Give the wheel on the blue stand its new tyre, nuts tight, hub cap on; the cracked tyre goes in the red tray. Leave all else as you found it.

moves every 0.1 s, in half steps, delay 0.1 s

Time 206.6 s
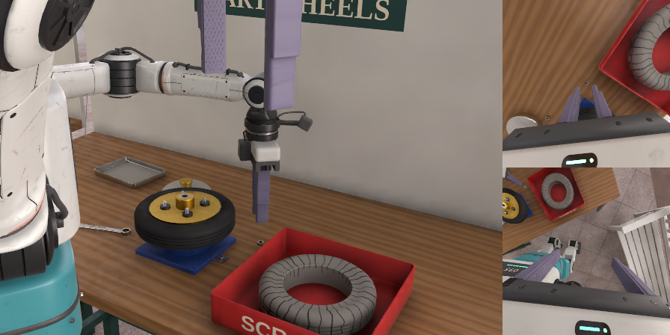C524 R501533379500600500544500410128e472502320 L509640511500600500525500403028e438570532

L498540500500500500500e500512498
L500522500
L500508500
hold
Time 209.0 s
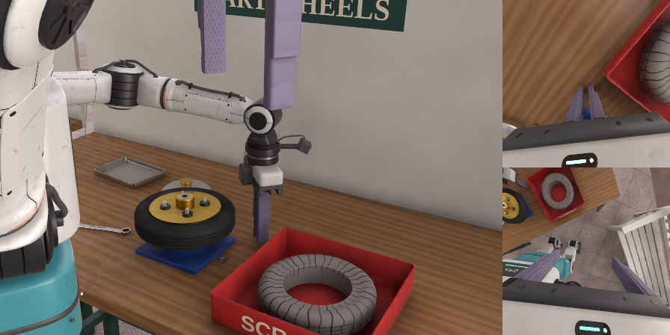C524 R501533379500600500544500410128e472502320 L510647511500600500526500403012e438572532

L485412494500454500500e489458513
L469400489500414500500e482454518
L443412480500396500500e465464526
L420434471498394502500e451474532
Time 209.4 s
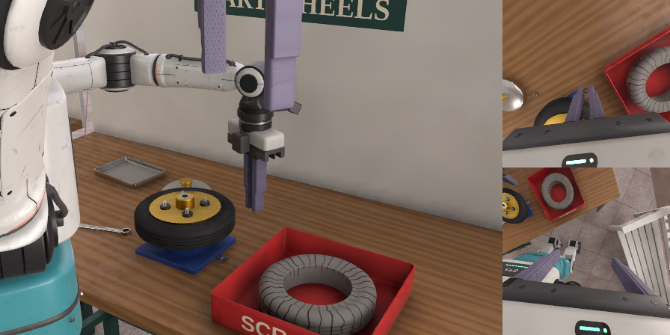C524 R501533379500600500544500410128e472502320 L503627508501600501572500431012e433563536

L406458466498396502500e443480530
L399478463498398502500
L401492463498406502500
L412500468498416502500
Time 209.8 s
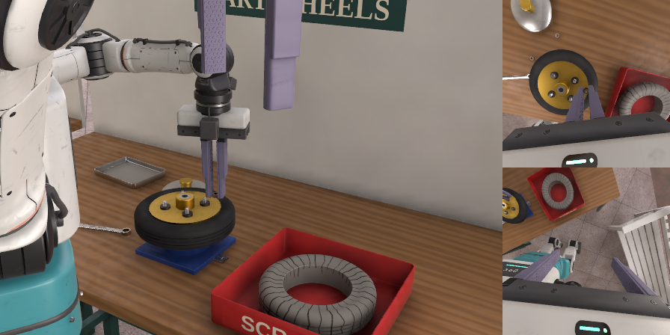C524 R501533379500600500544500410128e472502320 L482620500501600501600499500012e420560542

L435506477498438502500
L470506487498470502500
hold
hold
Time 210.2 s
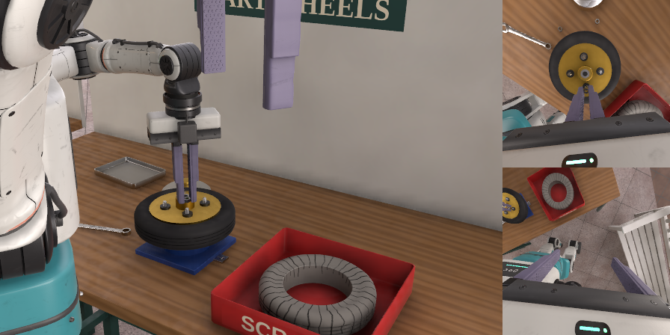C524 R501533379500600500544500410128e472502320 L473621497500600500596500529012e415561544

L500500500
L498506500
L498516500
L500522500
